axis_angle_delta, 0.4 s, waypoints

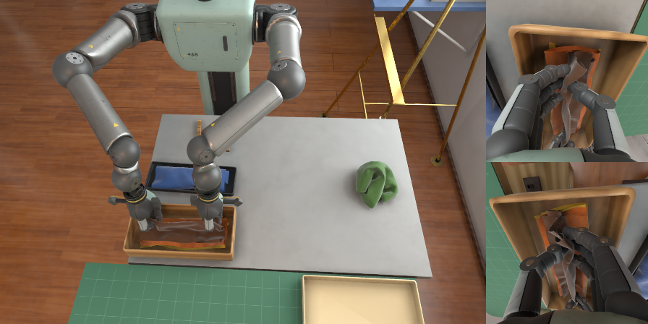R 674 -142 840, 13 5 -99, -99 -1 -13, 0, tips 0 -5 144, 23 3 145, 0 12 149, -23 4 146. L 664 45 839, 14 -4 -99, 99 1 14, 0, tips 0 7 144, 23 -4 145, 0 -10 149, -23 -4 146. Base. Camera 1097 208 1870, -54 -6 -84, -6 100 -4

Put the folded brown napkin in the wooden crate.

right position: 0.3 0.1 0.4; rotation: 0.25 0.94 0.23 0.1; gripper: 0.4; thumb: 0.0 -1.0 0.1; index: 0.0 0.7 0.1; middle: 0.0 -0.4 -0.4; ring: 0.0 0.6 0.1
left position: 0.3 0.0 0.3; rotation: 0.03 0.74 -0.67 0.7; gripper: 0.6; thumb: 0.0 0.7 0.1; index: 0.0 -0.8 0.1; middle: 0.0 0.0 -0.3; ring: 0.0 -0.7 0.0
base: 0.0 0.0 0.0
